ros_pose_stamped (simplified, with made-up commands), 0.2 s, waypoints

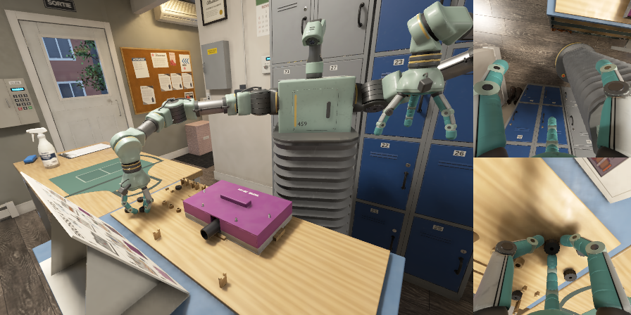R 430 -604 28, 0 0 -100, -26 -96 0, 32, tips 0 -24 147, 21 12 147, -21 12 147. L 343 223 288, 0 0 -100, 21 -98 0, 142, tips 0 82 147, 71 -41 147, -71 -41 147. Base. Camera 1006 -72 445, -91 -25 -34, -24 97 -7
right_pose: {position: {x: 0.4301, y: -0.6045, z: 0.0278}, orientation: {x: -0.991, y: 0.133, z: 0.000, w: 0.001}}
right_gripper: {position: 0.0318}
right_thumb: {thumb_x: 0.0000, thumb_y: -0.0238, thumb_z: 0.1466}
right_index: {index_x: 0.0205, index_y: 0.0119, index_z: 0.1469}
right_middle: {middle_x: -0.0209, middle_y: 0.0120, middle_z: 0.1467}
left_pose: {position: {x: 0.3435, y: 0.2234, z: 0.2875}, orientation: {x: -0.994, y: -0.106, z: -0.001, w: 0.001}}
left_gripper: {position: 0.1421}
left_thumb: {thumb_x: 0.0000, thumb_y: 0.0820, thumb_z: 0.1466}
left_index: {index_x: 0.0711, index_y: -0.0410, index_z: 0.1465}
left_middle: {middle_x: -0.0711, middle_y: -0.0410, middle_z: 0.1465}
base: {forward: 0.0000, left: 0.0000, turn_left: 0.000}

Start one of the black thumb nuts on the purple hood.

right_pose: {position: {x: 0.4302, y: -0.6044, z: 0.0278}, orientation: {x: -0.991, y: 0.133, z: 0.000, w: 0.001}}
right_gripper: {position: 0.0220}
right_thumb: {thumb_x: 0.0000, thumb_y: -0.0188, thumb_z: 0.1466}
right_index: {index_x: 0.0155, index_y: 0.0089, index_z: 0.1469}
right_middle: {middle_x: -0.0159, middle_y: 0.0090, middle_z: 0.1467}
base: {forward: 0.0000, left: 0.0001, turn_left: 0.000}
